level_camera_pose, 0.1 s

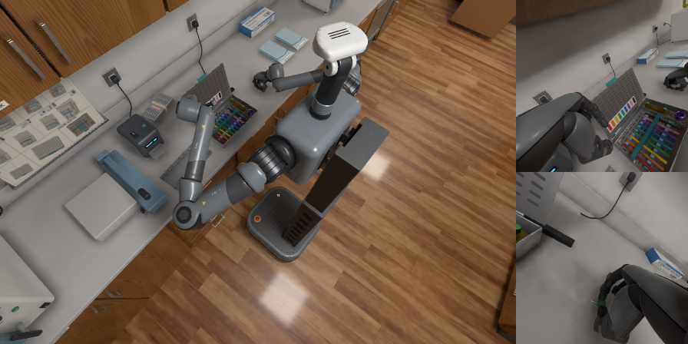R 59 1116 1087, 1 100 -1, -58 1 81, 0, tips 17 33 107, 25 56 108, 6 44 65, -13 41 58. L -207 868 706, 19 96 20, 48 8 -87, 11, tips 17 -27 123, 25 -65 125, 6 -44 75, -13 -40 67. Base. Camera 1121, 4 90 44, 100 -4 0
R515779522501600499442501581000t500500500i500500500m500500500r500500500 L448717426519596520548508413011t500500500i500500500m500500500r500500500 B500500500

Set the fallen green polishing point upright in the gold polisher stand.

R515777522501600499442502581000t501504499i500497498r500501500 L448717426519596520548508413010
